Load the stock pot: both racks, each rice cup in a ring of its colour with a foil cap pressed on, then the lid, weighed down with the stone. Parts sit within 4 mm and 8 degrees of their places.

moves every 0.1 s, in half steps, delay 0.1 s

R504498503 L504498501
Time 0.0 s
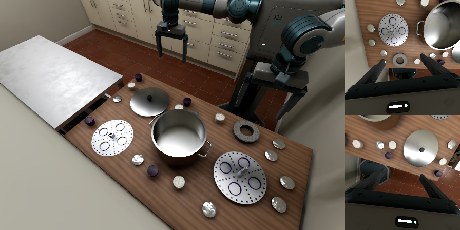C552 R493620442500600500409500542128e482570524 L569609341500600500409500543128e653524345

B500497499
B500491497
B501481495
R497500504 B501471493
B501462490
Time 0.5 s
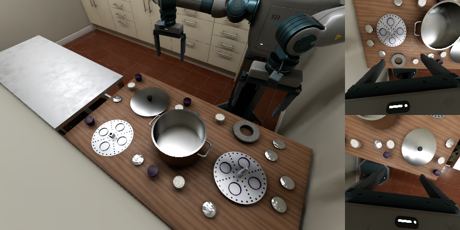C552 R489619445500600500410500543128e480569527 L564609343500600500410500543128e649524347

B501455488
B501448486
B501443484
B501439483
B501437483
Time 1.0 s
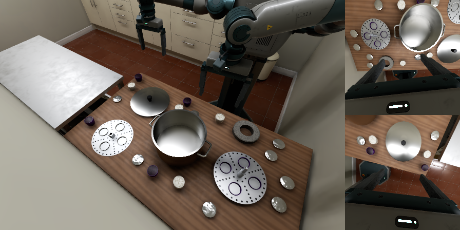C552 R466620461500600500412500547128e460570544 L537609357500600500412500547128e621524357

B501436483
B501437483
B501439483
B501443484
B501449486
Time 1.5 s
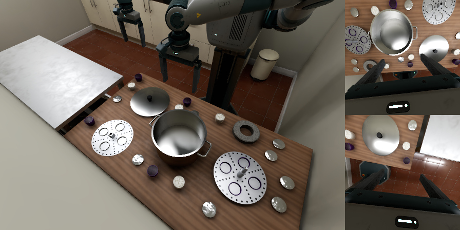C552 R433620489500600500415500553128e435570569 L497609380500600500415500553128e584524372

B501455488
L506498499 B501463490
B501471492
B500481494
B500490497
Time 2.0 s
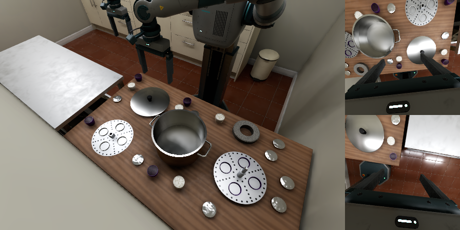C552 R415620505500600500417500556128e419570586 L475609394501600500417501556128e560524383

hold
hold
hold
hold
hold
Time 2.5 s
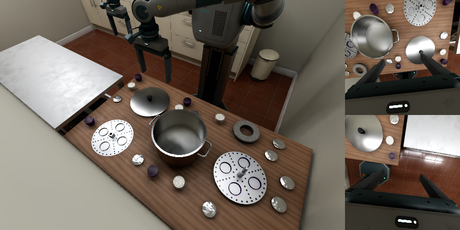C552 R415619505500600500417500556128e417570589 L475609394500600500418500557128e558524385

hold
hold
hold
R514516486500510500500 L523506482
R523534471500520500500 L545516463
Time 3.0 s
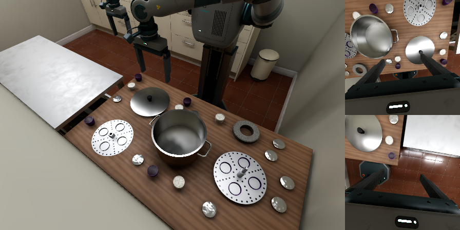C552 R414620506500600500418500557128e417570589 L474609395500600500418500557128e557524385

R533556459500532500500 L569528439
R537564451500540500460 L588538423500498500460e575518452
R538570454500544500460 L600542413500498500460e585520451
R536570457500546500460 L604542410500498500460e589520454
R533570463500546502484 L604540410500500500460
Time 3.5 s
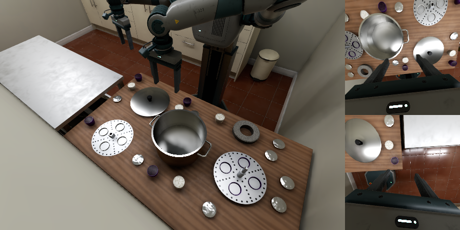C552 R420632497501600500434500575087e413583580 L488616381500600500417500556088e569527377

R528568466500546502500 L604542410500498500462
R525570470500544500500 L604544410
R523572473500544500500 L603544408e587534466
R520574477500546500500 L604544410e584534471
R520576479500546500500 L604542410e585534476
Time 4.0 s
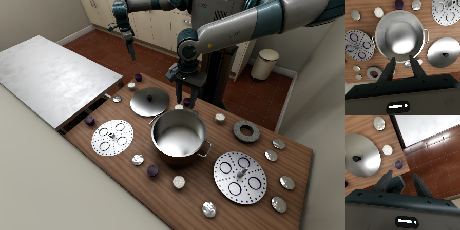C552 R425647491500600500461500592072e411595573 L509625362500600500417500555050e589533368

R517578483500546500500 L604542410498498500500e581536479
R515580484500544502500 L605542408e583552477
R512584488500544502500 L605544408e583562477
R510586491500542502500 L605544408500498500500
R507580493500536500500 L605544408
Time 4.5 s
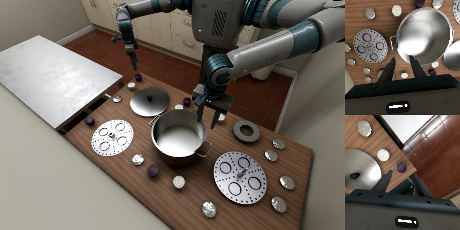C552 R428664487500600501492499600072e412606570 L529634343500600500416500555050e607541363

R505566497500528500500 L603544408
R504542501498518500500 L602544410
R502520502 L602544410498498500500e549540496
L602548412e545550495
L602550414e543560495
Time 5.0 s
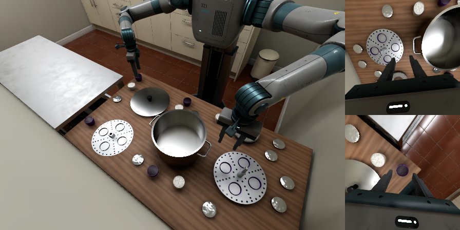C552 R428674486501600500508500600072e414611570 L547642325500600501416499554050e622552361

R502498500 L595554419e535560496
L586554425498498500500
L566552442
L547548461
L526532480
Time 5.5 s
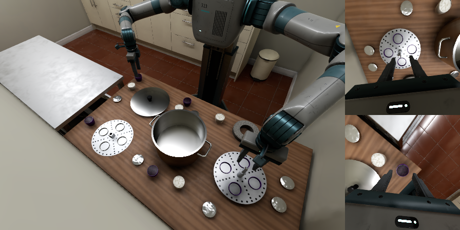C552 R428674486500600500508500600072e414611570 L566654308499600500415499553050e630562360

L512516492
hold
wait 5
R502498502 L501496504
hold
hold
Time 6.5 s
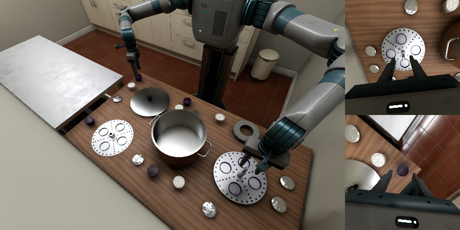C552 R428674486500600500508500600072e414611570 L568658306500600500415500553050e630565360

hold
hold
L497518504
L497536506502500500500
L497550506
L499550504
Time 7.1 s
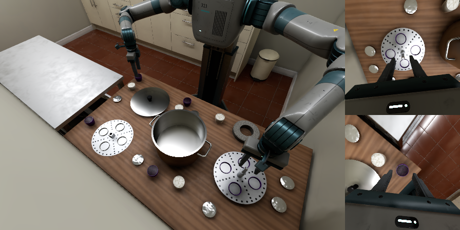C552 R428674486500600500508500600072e414611570 L568659306500600500415500553050e630566360

L500544502500500500500
L502532502
L502518502
hold
R502498502
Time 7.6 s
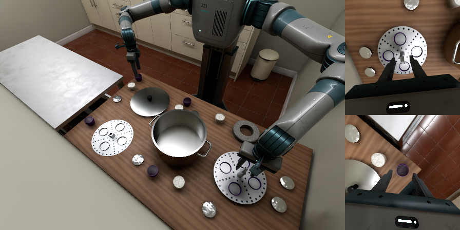C552 R428674486500600500508500600072e414611570 L568668307500600501415500553050e628571359

L500500502500500500460
L502500500500500500460e488494498
L502498500500500500468e490496498
L502498500
L502494500
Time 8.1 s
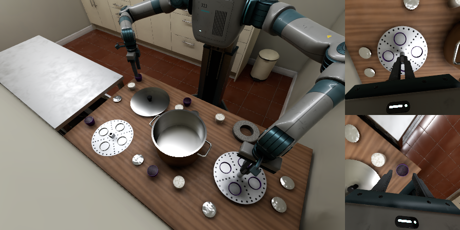C552 R428674487500600500508500600072e414611570 L568669307500600501415500553011e628570359

L502472502
L500442502
L497404504
L495376505e509446508
L488364510e503436509
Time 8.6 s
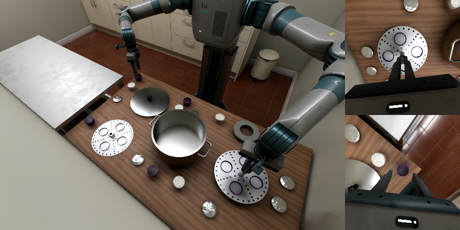C552 R428674486500600500508500600072e414611570 L568662306500600501415500553012e629567360

L479362515e493436507
L461368526e483438507
L447376536500502500500e475442506
L429390547e461446504
L414408555500504500500e451454502
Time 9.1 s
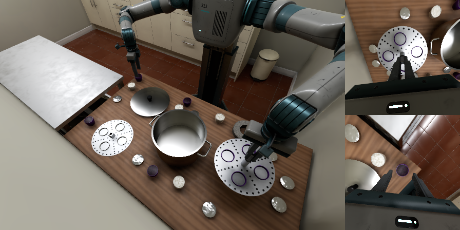C552 R428674486500600500508500600072e414611570 L564638309500600501415500553012e629555362

L400430564e437460500
L393448569500504500500e429466498
L387466572e423472499
L384480574500504502500e417478498
L384490574e411484499
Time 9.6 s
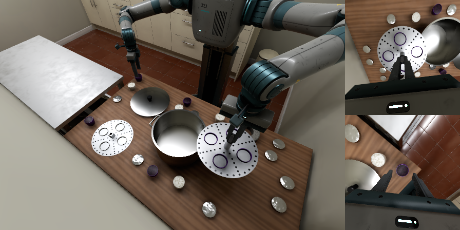C552 R428674486500600500508500600072e414611570 L543622322501600501416500555012e618546362

L386494574500504500500e409488501
L393496571500504500500e408492503
L400496564e412494506
L418496555e426496506
L436496542e440498506
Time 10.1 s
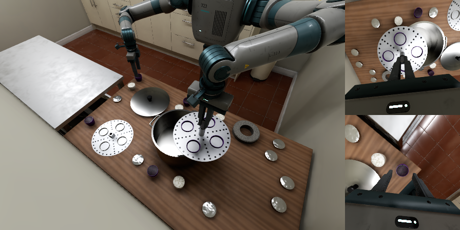C552 R428674486500600500508500600072e414611570 L522621336501600500418500557012e600543363

L463496526e461500504
L484496513e477502502
Le490502500
hold
hold
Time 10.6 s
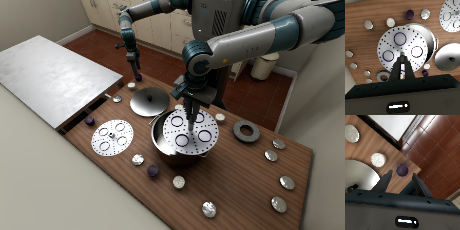C552 R428674487500600500508500600072e414611570 L511621343500600500418500557012e593542364

hold
hold
hold
L506496501
hold
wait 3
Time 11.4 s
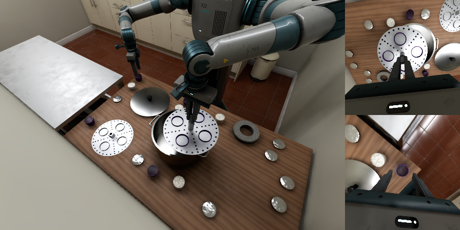C552 R428674487500600500508500600072e414611570 L511621343500600500418500557012e593542364

R498518502 L481502515500502500500
R494536501 L459510530
R494550501 L438518542
R494550501500500502500 L436522544e434510509
R500542500 L449526536
R502532500 L470530523
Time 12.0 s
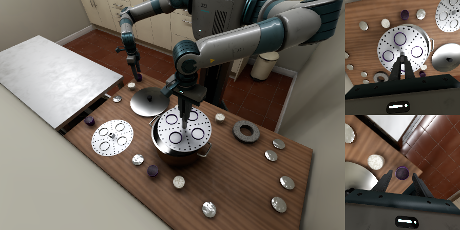C552 R427681486500600500508500600072e415613571 L503624348501600500418500558012e586543364

R504518501 L488532510
L499536504
L502538502
L502542502
L502550502
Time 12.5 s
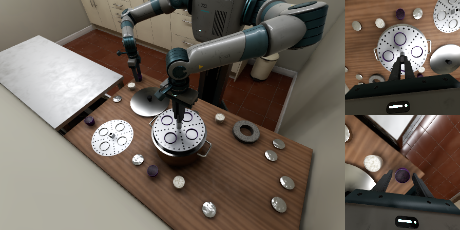C552 R427686486500600500508500600072e416615571 L499631351500600500418500558012e581547364

L504566503e487536494
L504586501e485544493
L504600501e481554493
L504604501e479560492
L504598501
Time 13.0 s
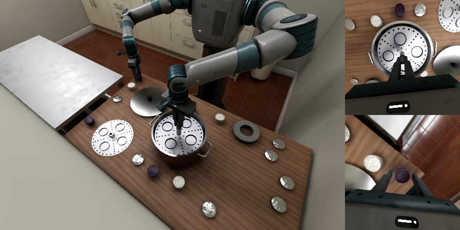C552 R427686486500600500508500600072e416615571 L499647351500600500419500558012e580554363

L504584501
L504570503
L504552503
L504538501
hold
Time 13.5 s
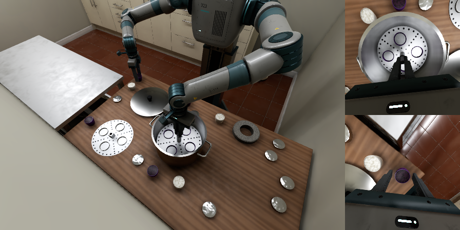C552 R427686486500600500508500600072e416615571 L499664351500600501418500558012e577565362

L502508500
hold
R502498502500500500478 L504500503500502500520
hold
R502498500
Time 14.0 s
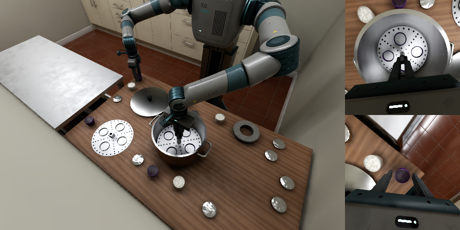C552 R427686486500600500508500600070e416615571 L499667351500600500419500558023e577567362

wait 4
L502498500
R504496501
hold
hold
hold
R508472491 L504470501
R514446478 L504438501e506464503
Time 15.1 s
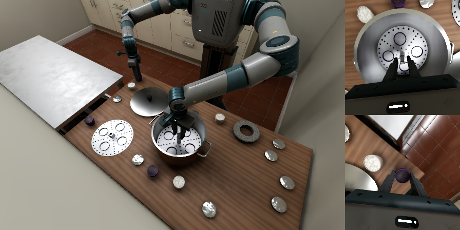C552 R427686486500600500508500600051e416615571 L499668351500600501419500559032e577567362

R525424449 L505398493e513444504
R537418425 L509376485e517432507
R549424403e480540365 L516370464498498502500e528434505
R555432390e473514345 L526378441493498505500e536440502
R558442382e470486339 L538410409490498509500e545464497
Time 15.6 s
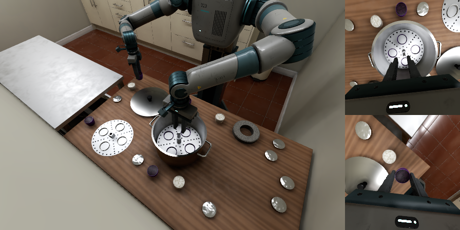C552 R433672474500600500508500600051e413620557 L500647347500600500419500558032e580556362

R561450378e475468336 L547446386486500510540
R563454377e478452342 L554490371484500512540
R563458377e486440343 L555520367480500513537
R561460376e493430347 L554544369479500515500
R561460376e503426350 L552556371477500514500
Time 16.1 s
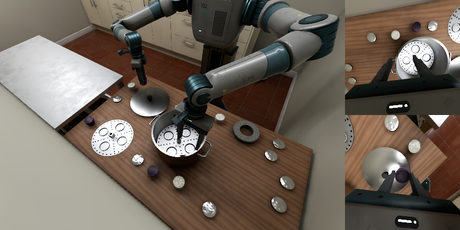C552 R445662448500600501508500600051e408614525 L509640323492599490419500558074e591553361

R561460376e514436354 L550560372477500514500
R561460376e524436358 L549564374475498514500
R561462376e535448362 L549566374475498516500
R559460376 L549570378477498516500
R561462376 L548574382477500514500
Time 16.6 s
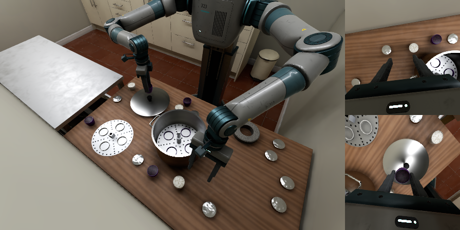C552 R456655423500600501508499600051e410601495 L518653297482595475418500558074e600563358

R561462376e561464376 L545580388477500514500
R561462378e565448381 L539586399480500513500
R561462378e572444382 L533586414482498511500
R561462378e579458390 L522580441487498508500
R561464378 L512568465489500506500
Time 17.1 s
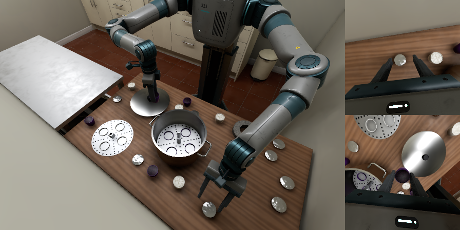C552 R469648397500600501508499600051e422592470 L526671275474589463418500557074e602579357

R559466378 L505544485
R559468378
R558476384
R552484393
R541500414 L499496506
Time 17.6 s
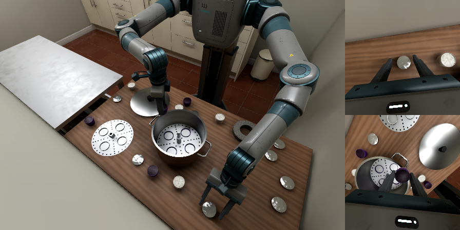C552 R480642371500600501508499600051e441585448 L527678271472587460418500557074e601587358

R529512438
R516514464
hold
hold
hold
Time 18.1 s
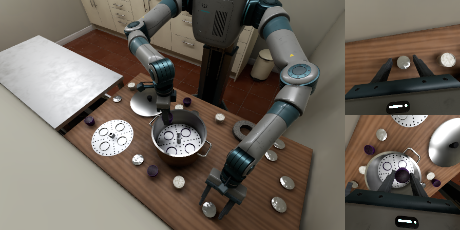C552 R485644360500600501508500600051e454584439 L527678272472587460418500558074e601587358

hold
hold
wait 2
R497498506 L497494508
hold
hold
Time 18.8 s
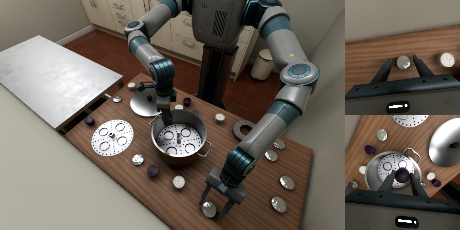C552 R485644360500600500508500600051e454584439 L527678272471587460418500558074e601587358

R499496506
hold
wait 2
R499522504 L501516504
R498548502 L504536503
R498580502 L504550503
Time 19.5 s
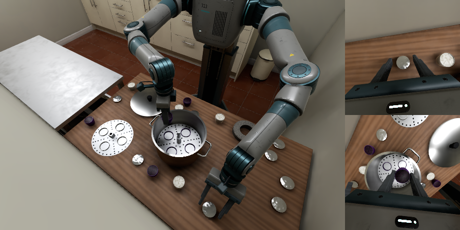C552 R485644360500600500508500600051e453584440 L527678272472587460418500558074e600587358

R500596502 L501550504
R499602504 L499540504498498502500
R501598504 L501530506
R501588504 L501514504
R499578504
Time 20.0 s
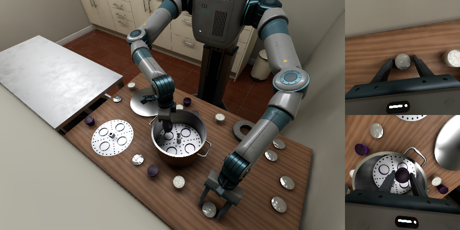C552 R485663360500600500508500600051e455594440 L527688272471587459418500557074e598594359

R499564504500500500500
R500554502
R499542504
R501530504
R499516504
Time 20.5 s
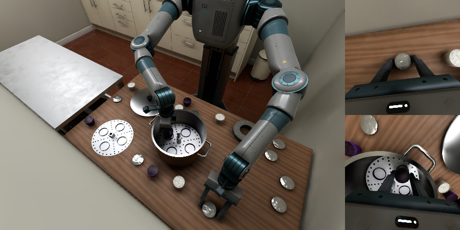C552 R485677360500600501508499600051e457601441 L527689272471587459418500557074e598595359

hold
hold
R500498502500500500512 L499496504500500500481
hold
hold
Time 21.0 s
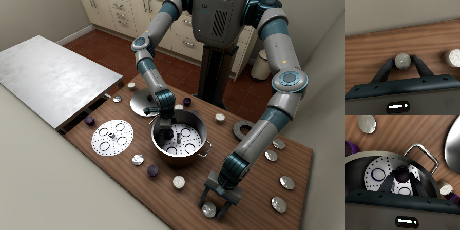C552 R485679360500600500508500600051e457603441 L527689272471587459418500557074e598595359

R499498504
R499494504 L501492506
R499470504 L499468506e496480497
R499440504 L498436510
R499404504 L493398517500502500500
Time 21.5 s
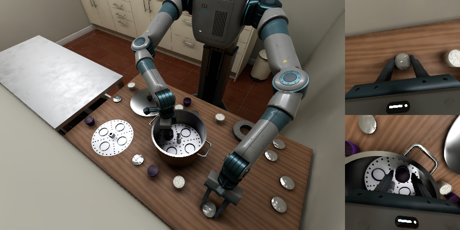C552 R485677360500600501508499600063e457602441 L527687272471587459418499557057e598594359

R499378504 L489374529500504498500
R493364505 L478364547500516500500e538416492
R480364509500498500500 L469366564500528500500e541422497
R447384515500494502500 L458382582500542500500e539434498
R413412524501488506500 L449398597500548500500
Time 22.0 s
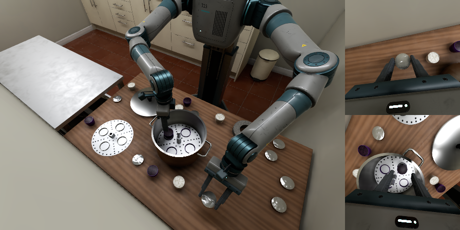C552 R483653361499600500508500600063e453590440 L524663279468586462423500564057e606577357

R384450529501482508500 L443420608500550500500
R369484533501480508508e440490543 L438438613500552500500
R360506535500476510500e440504545 L438456615502552500500
R358516535500476510500e441508549 L438468617502552500500
R358520535498476512500e443512547 L440476618502552500500
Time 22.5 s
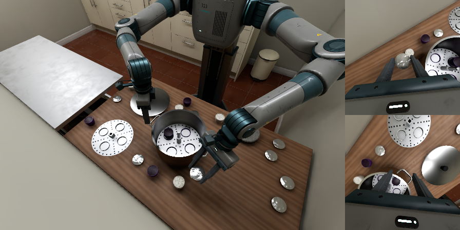C552 R459646367494600500495500600071e441583448 L512649301456586475451500587057e614568357

R359522533498474512500e447510548 L444480618500550500500
R360522535498474512500 L444482616500552500500
R359520533498474514500 L442484618500552500500e472504497
R361520533496474513500 L441486620502552500500e468502499
R359520533496472513500 L441486622502550500500e460504497
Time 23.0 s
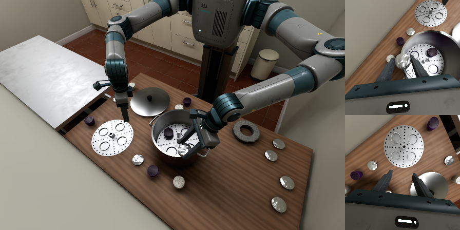C552 R431651373486599497477500597071e430585459 L501645324451587492485500599057e613567357

R361522533496472512500 L440486626500550500500e456510497
R359520533496472512500 L438488630500550500500e452512498
R361520531494474511500 L440496628500548500500e445514499
R361522531494474511500 L443504620502544500500e441516500
R361520531494474511500 L453514600502534500500
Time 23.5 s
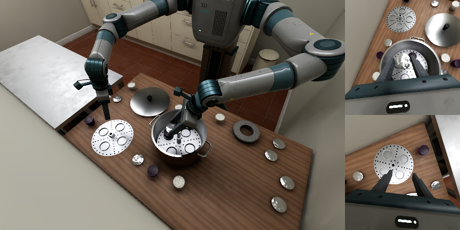C552 R402655380480597491458500591071e421586470 L489644349451587509519500598057e605568357

R363520532494474511500 L467522576500526500500
R365524532494476511500 L483520544500516500500
R369534531492478511500 L494510521
R386550526492480509500
R407564521495482507500 L502498502
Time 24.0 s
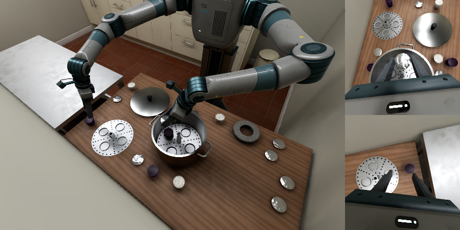C552 R374661386475595483443500582071e416589479 L483647361453587517534500594057e598570357

R441568514495486507500
R468564507497488506500
R489542504
hold
hold
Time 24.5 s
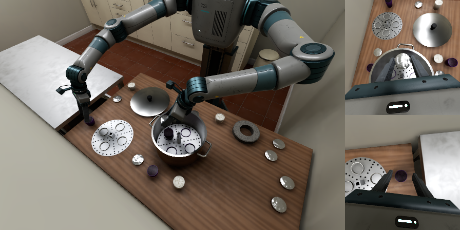C552 R363674388474594478436500577071e416596480 L483647361453587517534500594057e598570357

hold
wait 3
R506496501 L504500499
hold
hold
hold
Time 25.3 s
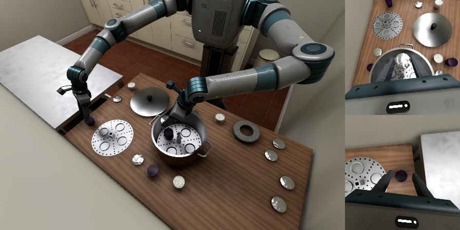C552 R364674388474594478436500576071e416596480 L483647361453587517534500594057e598571357

hold
R504518501 L502522502
R504536499 L502548502
R506552499 L502578502e484546499
R504550501 L502590502e484550501
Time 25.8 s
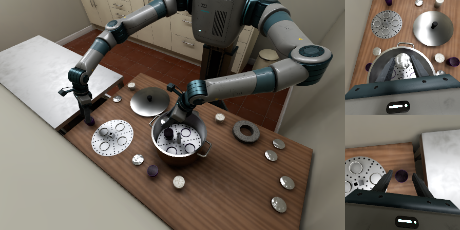C552 R364677388474594478436500576071e417597479 L483652361453587517534500594057e598572357

R504540501 L502590502e484554501
R504530503e519522485 L502584502e483552505
L502570502e483546503
L502556502
L504546503
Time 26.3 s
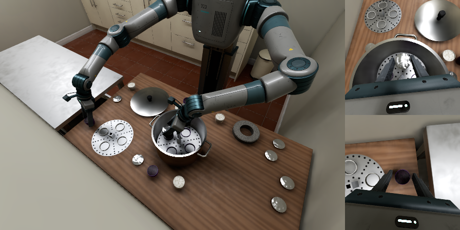C552 R364685387474594478436500576071e419602477 L483669361453587517534500594057e596582358

L502534502
R502498502 L502520500
hold
hold
R504496503498500500478 L502498502500500500507
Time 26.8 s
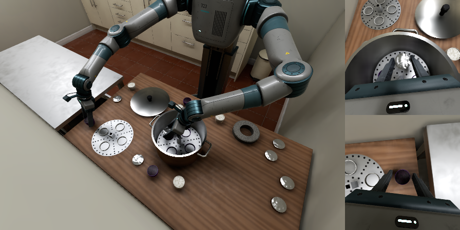C552 R364685387474594478436500577071e419602477 L483675361453587517534500594057e595586358

hold
hold
L502498502
L502496502
L500482502
L497468504
